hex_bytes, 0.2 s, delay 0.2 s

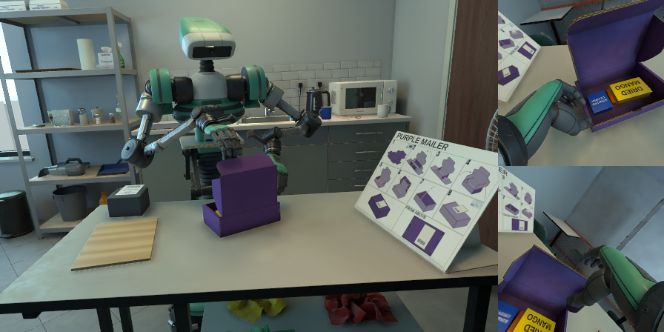R -63 228 982, 25 85 -45, 42 -52 -74, 79, tips 15 0 124, 21 94 126, 4 94 125, -13 95 122, -28 96 107. L 38 379 1089, -40 90 -19, -50 -4 87, 28, tips 18 -24 124, 21 -66 124, 4 -70 125, -12 -70 121, -27 -72 109. Base. Camera 456, -1 25 97, 100 5 0

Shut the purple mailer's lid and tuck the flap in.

83F7EC8D29B27F38170007FF7D07FA80182A7FA7FF82D8017FF82E8018018237EC800800800800800800BD58097CD7FD8098147FE800800800800800800800800800800800800
